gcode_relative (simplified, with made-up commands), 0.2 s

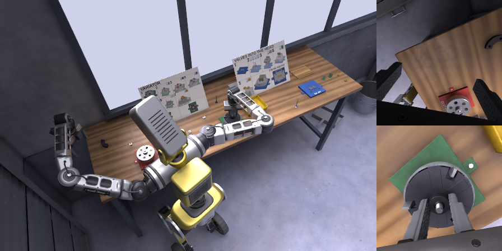R 175 -545 72, -1 0 -100, -66 -75 0, 29. L 471 308 286, 0 0 -100, 61 -80 0, 110. Base. Camera -576 327 1371, 53 -36 -77, -65 -75 -9

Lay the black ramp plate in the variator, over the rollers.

T1 G91 G1 X-0.3 Y0.8 Z-1.0 A0.0 B0.0 C0.0 S40.4
